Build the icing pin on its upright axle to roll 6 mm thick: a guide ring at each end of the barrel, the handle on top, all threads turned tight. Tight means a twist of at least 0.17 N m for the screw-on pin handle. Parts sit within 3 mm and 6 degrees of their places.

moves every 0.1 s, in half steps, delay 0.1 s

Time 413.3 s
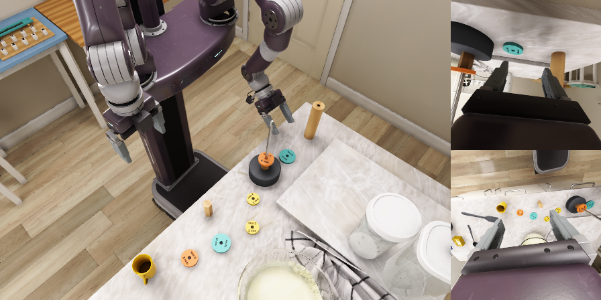C555 R451646358501600500564500577094e436548411 L553728433553566446571500570069e538624449

L562526556497472498500
L547518542498478499500
L527510528501486498500
L512504514
hold
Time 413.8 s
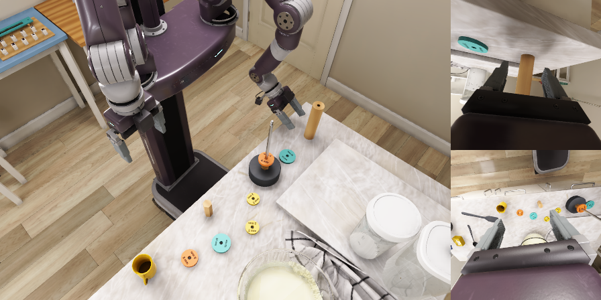C555 R451646358501600500564500577094e436548411 L564733443562565455559500581069e545629456

hold
L499498502498498499500
hold
L499500502500500500500
hold
hold
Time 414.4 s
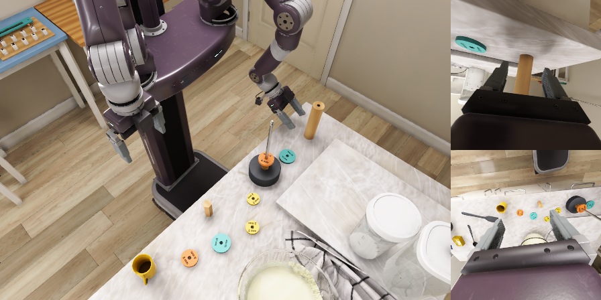C555 R451646358500600500564500577094e436548411 L564733443562564455558500581069e545630457

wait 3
L507502497
L515508490
L525514485
L534518478
L538518476
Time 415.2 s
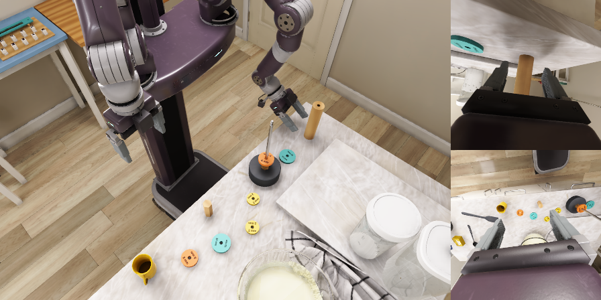C555 R451646358501600500564500577094e436548411 L569736440562564455558500581069e547632456

L534514478
L523508486
L512504491
hold
hold
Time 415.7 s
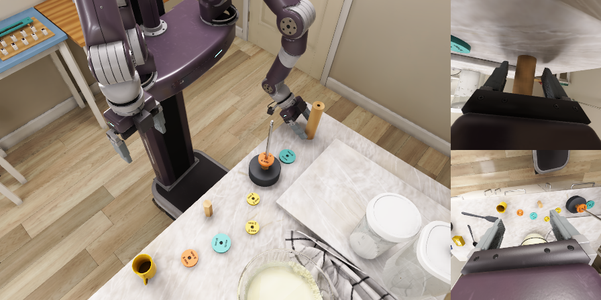C555 R451646358500600500564500577094e436548411 L575739435562564455558500581069e548633456

hold
hold
L499498502500498500460
L499498502500498500460
L499498502500500500460
L499498502500500500461
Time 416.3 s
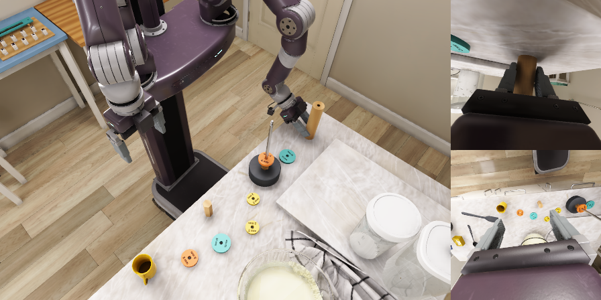C555 R451646358500600500564500577094e436548411 L575739435562565456558500582039e548633455

R499500502500500500476 L499496502
R499512497496504500500 L499488502
R502528492492508498500 L500476500
R508552484487514494500 L495456497500502500500
R510572476481520493500 L488436488500506500500
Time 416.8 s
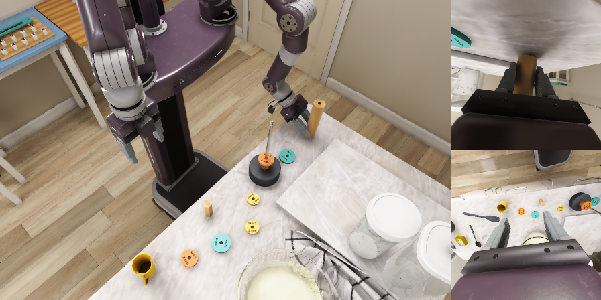C555 R452653355502600494568503573070e437549406 L575734435562565456558500581039e547627455

R511584470479522492500 L481424477498510499500
R512588468478520489500 L473420467498512499500
R514590469477514488500 L467418461500514500500
R514590469474506489500 L464416459500516500500
R516588470475502492500 L461416460498516499500
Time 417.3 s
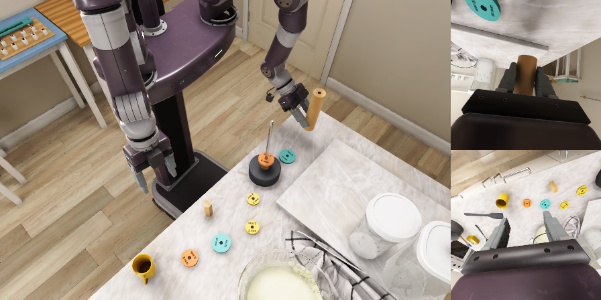C555 R456678345508596474579510560070e444559385 L568712426556565449567500574039e540605451

R518588471475500492500 L460418462498516499500
R515588472476500490500 L462416463500516500500
R515588472477504488500 L461416465500516500500
R516588470477510484500 L458418465498516499500
R518588471478516482500e516616463 L458418465498516499500e474460508
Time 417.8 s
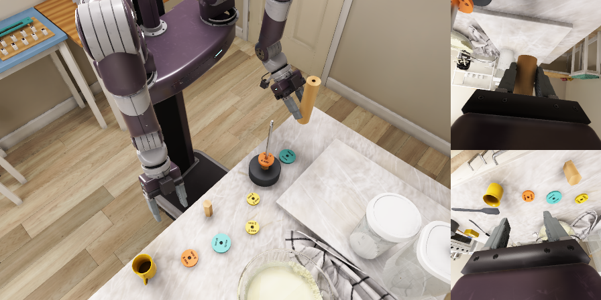C555 R460703336515588454583514554070e452584363 L557689415549564441577499563039e526583453

R517588473480520479500 L457416467499516502500
R518586474479520476500 L454416468501516503500
R516580474481518477500 L452420464500518500500
R513576478484516476500 L452428459498518499500
R510556483488512481500 L449444453500518500500
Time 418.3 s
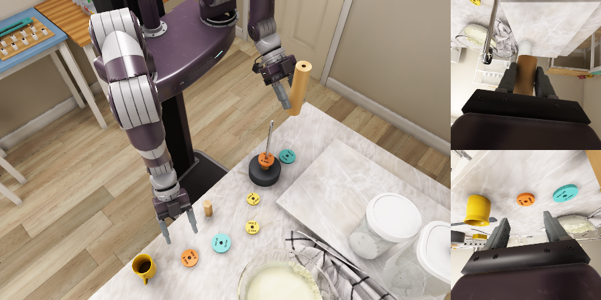C555 R465725328521576438592505538070e455611357 L546670406540564435585500552039e515566459

R508534491493508489500 L446462451500520500500
R504516498496504495500 L446478458497520501500
R502502501 L449490472499518502500
L461494483499514502500
L475496492497508501500
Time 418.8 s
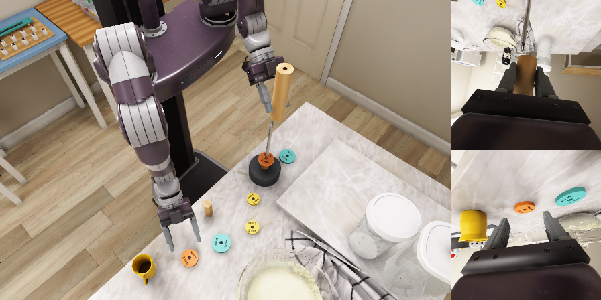C555 R466732326523571433594500533070e456624356 L532663395529565429593500537039e506561461

L488498497498504499500
L495498501500502500500
hold
L501498503
hold
hold
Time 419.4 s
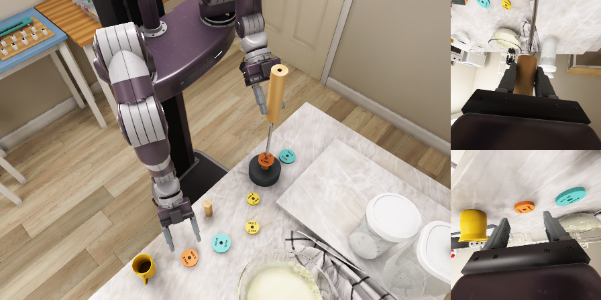C555 R466732326523571433594500533070e456624356 L530663394526565428594500535039e505561461

hold
R500496504
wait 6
L500504504
L501512505
L500512504
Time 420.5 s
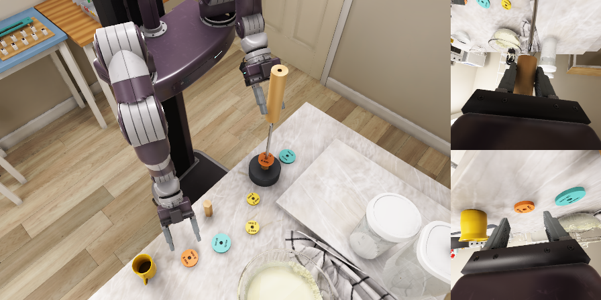C555 R466732326523571433594500533070e456624356 L530664394526565428594500535039e506562460

L500510504
L500512504
L500512504
L498506503
hold
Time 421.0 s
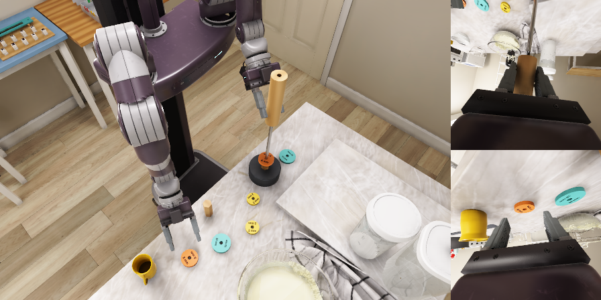C555 R466732326523571433594500533070e456624356 L530667394526565428594500535039e507564457

hold
L500498504
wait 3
L500498504
hold
hold
L500502504
L500512504
